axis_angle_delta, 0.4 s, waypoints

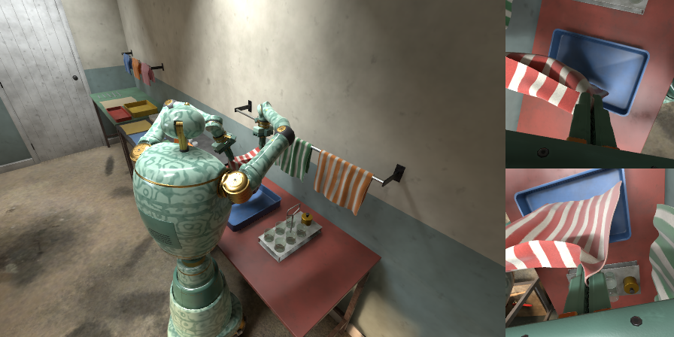R 517 -129 402, -15 -1 -99, 90 -42 -13, 2. L 335 -41 404, 23 -28 -93, -88 34 -32, 2. Base. Camera -636 -635 1084, 75 36 -55, 45 -89 2

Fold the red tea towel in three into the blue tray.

right position: -1.5 -3.4 -3.3; rotation: -0.52 0.85 -0.03 2.5; gripper: 0.0
left position: -1.5 -3.4 -3.4; rotation: 0.23 0.97 0.04 1.5; gripper: 0.0
base: 0.0 0.0 0.0
